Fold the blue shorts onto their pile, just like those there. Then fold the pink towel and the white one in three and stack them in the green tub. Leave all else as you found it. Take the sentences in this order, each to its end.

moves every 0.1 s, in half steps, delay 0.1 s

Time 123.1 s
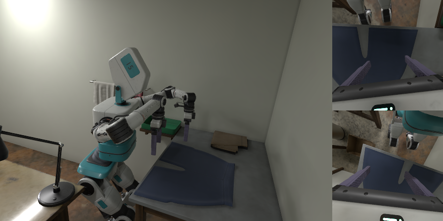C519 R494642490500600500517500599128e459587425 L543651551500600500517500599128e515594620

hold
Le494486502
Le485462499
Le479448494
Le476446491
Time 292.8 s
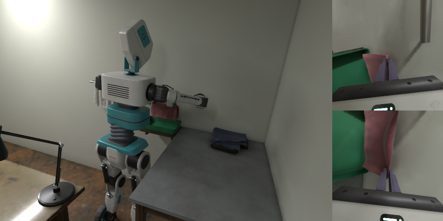C519 R530639680528556578520417553009e566597577 L483639698528556578520417552007e397591679

hold
hold
hold
hold
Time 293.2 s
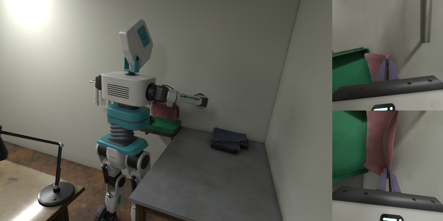C519 R530639680528556578520417553009e566597577 L483639698528556578520417552007e397591679

hold
hold
hold
hold
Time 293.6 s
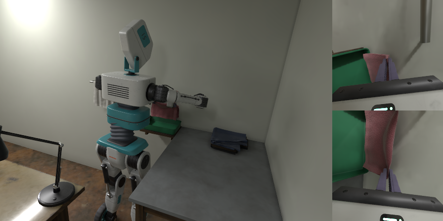C519 R530639680528556578520417553009e566597577 L483639698528556578520417552007e397591679

hold
hold
hold
hold
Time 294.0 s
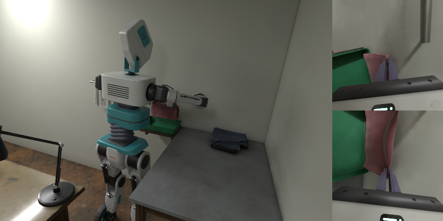C519 R530639680528556578520417553009e566597577 L483639698528556578520417552007e397591679

hold
hold
hold
hold
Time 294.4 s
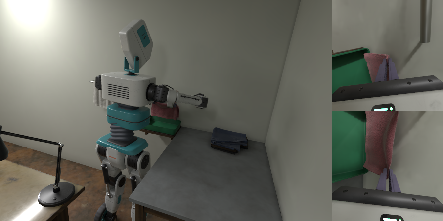C519 R530639680528556578520417553009e566597577 L483639698528556578520417552007e397591679

hold
R499508498 L499508498
R499518496 L497518497
R499522496 L498524494
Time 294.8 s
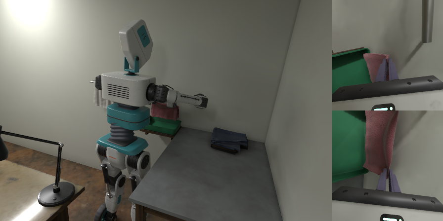C519 R530640680528556578520417553009e566597577 L482640698528556578520417552007e397591679

R499522496e500500500 L499522496
R497522497e500474513 L499520496
R499522498e504450518 L499522496
R504522505e500446523 L502522506
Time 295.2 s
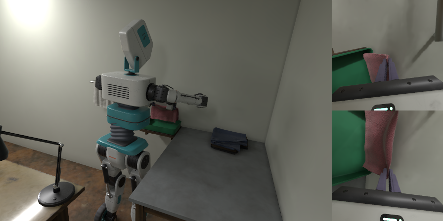C519 R530645680529556578519417552009e566596578 L482645697528556578520417552007e397594679

R507522514e493456528 L505522515
R508522518e489462529 L506522519
R506522517e487464530 L506522517
R505520509e489474523 L504520511
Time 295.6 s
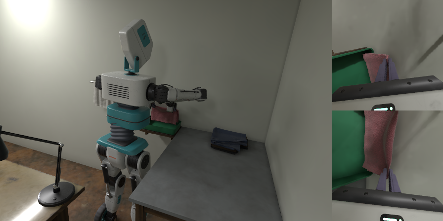C519 R531650683529556578519417552009e565586583 L483650700528556578519417552007e398596678

R503518501498500501500e492484513 L501518502498500501500e500502500
R499516498e496490508 L499516498
R499516496498500501500e496492508 L499516496498500501500
R495518487496500501500 L495518487494500502500
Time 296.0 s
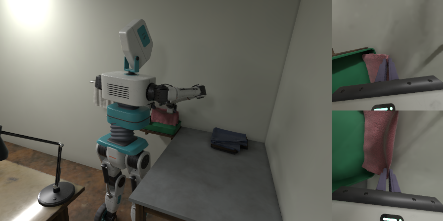C519 R531654683528557577520418553009e563582587 L483654701528557577520418553007e398597678

R491518480492500503500 L491518480492500503500
R489518474492502503500 L490516476494500502500
R491518474492502503500 L489518474494500502500
R492518475492500503500 L492518475492500503500
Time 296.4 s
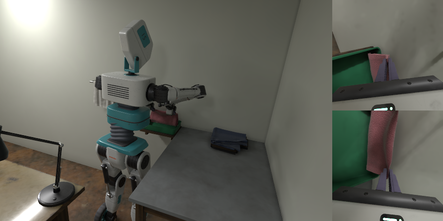C519 R530658679528561574521421557009e563582587 L482658696527561575521421557007e398599678

R492518475492500503500 L492518475492500503500
R492518475492500503500 L492518475492500503500
R492518477491500503500 L490518478491500503500e502498499
R493518479491500503500 L491518480491500503500
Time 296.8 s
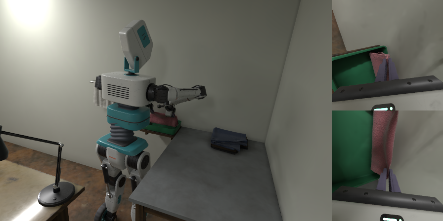C519 R528662673526566571523425562009e564583586 L480662691526566571523425562007e397601677

R491518480491500505500 L493518479491500503500
R490518478491500505500 L492518477491500505500
R493518479491500503500 L493516479491500505500
R493518479491500503500e496496506 L491518480491500503500
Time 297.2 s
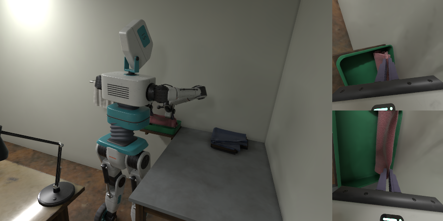C519 R526666669524571566525430567009e564583586 L478666686524571566525429566007e398601677

R490518478491500503500 L490518478491500503500
R490518476489500504500 L490518476489500504500
R492518475487500505500 L492518475487500505500
R491518474487500505500 L489520474487500505500
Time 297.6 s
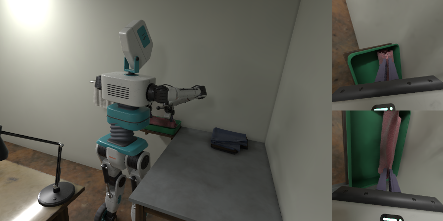C519 R524670664522577560526436572009e564582586 L476670681522576560526436572007e397603676

R491518474487500505500 L489518474487500505500
R489518474487500505500 L489518474487500506500
R490516476489502506500 L492516475487500506500
R495510485493500504500 L495510485
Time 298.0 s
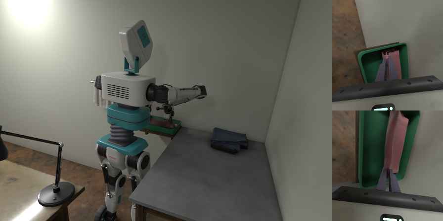C519 R522674658520583553528444578009e564582586 L474674676519583553529444577007e396604676

R498504494496500501500 L498504494
hold
hold
hold
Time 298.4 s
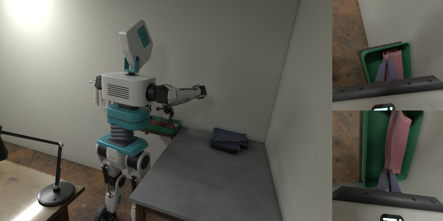C519 R522675657519584551529446579009e564582586 L474675674519584551529445579007e396605676

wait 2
R498504494496500501500 L498504494494500502500
R496510489492500503500 L496510489491500503500
R495512485491500503500 L493512486491500503500
R495512485489500504500 L493512486491500503500
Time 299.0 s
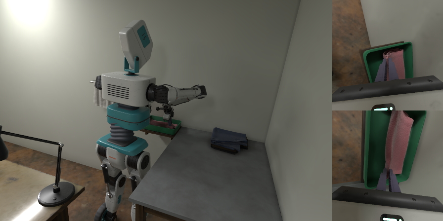C519 R521676655518586548530449581009e564582586 L473676673518586548530449581007e396605676

R495510485489500506500e499490503 L495510485489500504500
R495510487489500506500 L495512487489500504500
R495512487489500504500 L495512487489500504500
R495514485489500504500 L493514486489500504500
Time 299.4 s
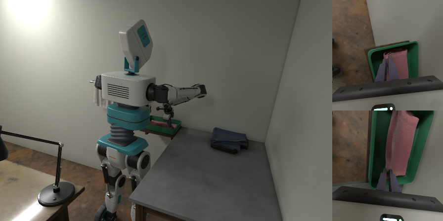C519 R520679652514590541531457585009e564580587 L472679670515590541531456584007e396606675

R495514485491500503500 L493514486489500504500
R495512487491500503500 L495512487491500505500
R497508492 L497506492493500504500
hold
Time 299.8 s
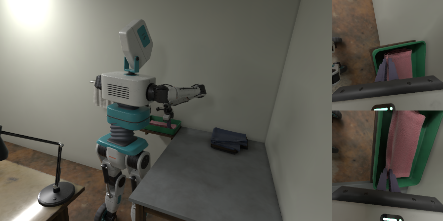C519 R519681649512593534532464587008e563581587 L471681667512593534533464587007e395607675

R499500498498500501500 L500500500
hold
hold
R501500502500500500520 L500500500500500500520
R503498508 L503498508
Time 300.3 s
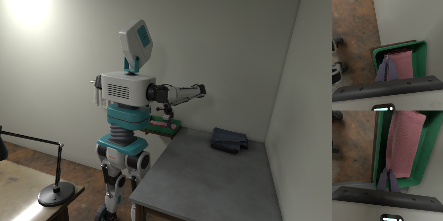C519 R519681649512593533532464588008e563580588 L471681667512594533533465588007e395606675

R505494513 L505494513
R503484508 L503484508
R499478496 L499478496
R497476491 L497476491e502484506
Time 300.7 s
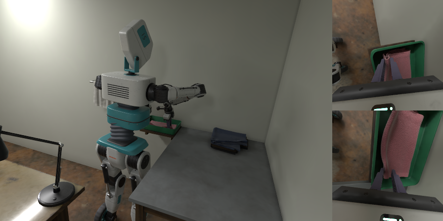C519 R519680651512593533532464588028e563579588 L471680668512593533533465588028e395605676

R497476491 L497474491
R497474491 L495474491
R497474491 L494476489
R496468489e502478493 L496468489
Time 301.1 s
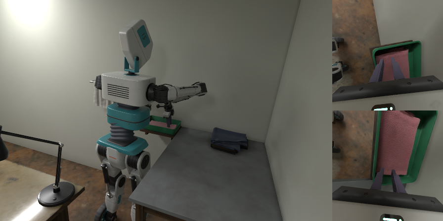C519 R519674649512593534532464588028e564576586 L471674666512594533533465588027e395603677

R495462487e503472490 L495460487
R495458485e502474489 L495458485
R492458484500500500503e506474485 L495458485500500500503
R494458483e504474486 L495458485
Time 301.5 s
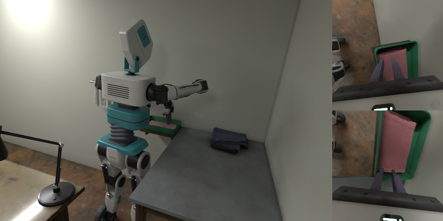C519 R518666646512593534532464588028e565571583 L470666663512593533533465588027e396599677

R495460487 L495462485
R497478491 L497476491
L499492498
hold
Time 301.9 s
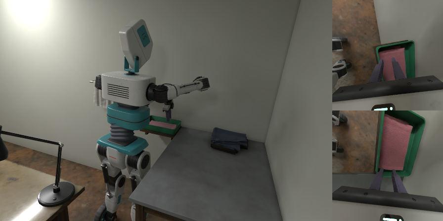C519 R517659643512593534532464588031e566567581 L469659660513593533533464588030e397596678

R501500502
hold
hold
B500500497
B498500489
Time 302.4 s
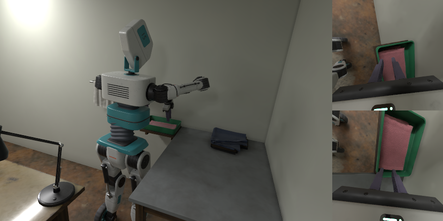C519 R517659643512593534532464588031e566567581 L469659661512593533533464588030e397596678

B496500476
L501500497 B494500464
R501500497 B493500453
B492501443
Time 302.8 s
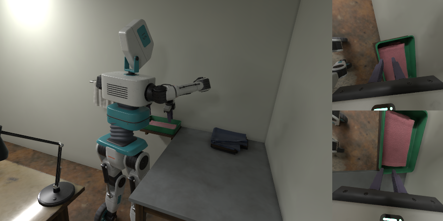C519 R521659636514593533538464585031e566567571 L474659657515593532538465585030e404596679

B490501435
B489501430
R499498498 L501498497 B489500426
R499500498500502500500 B489501424
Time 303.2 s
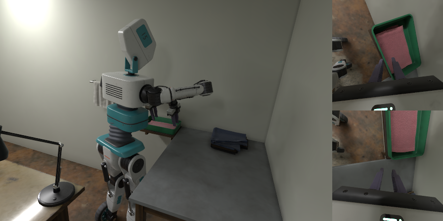C519 R531659616520593529553464577031e563567543 L489659645520594529554465576030e424596680

B488501424
R500500500 B489501427
B490500431
B491500438
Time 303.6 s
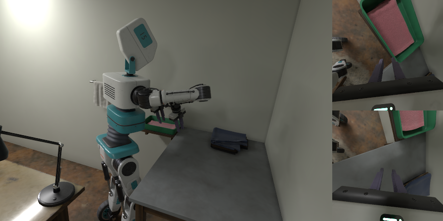C519 R538659589527593524570464562031e552567511 L504659627526593524570464562030e449596676

B492500447
L499500503 B493501457
R499500503 B495501467
B497500479
